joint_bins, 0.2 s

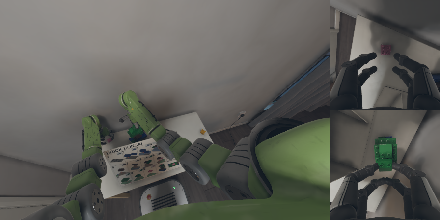R joints -28 32 4 71 130 136 134, 541 46 201, -1 1 -100, 92 38 -1, 25, tips 18 -19 146, 18 21 146, -18 5 141, -18 -5 141. L joints 11 20 21 41 150 97 -111, 562 295 58, 0 0 -100, 34 -94 0, 38, tips 18 27 147, 18 -27 147, -18 -27 147, -18 27 147. Torso joints 831. Base. Camera 105 -19 909, 57 -17 -81, -29 -96 0

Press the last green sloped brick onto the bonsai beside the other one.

128 128 127 129 131 124 129 20 128 128 128 128 128 128 128 128 128 128 128 128 128 128 128 128 128 128 128 77 128 128 128 128 128 128 128 128 128 128 128 128 128 128 128 128
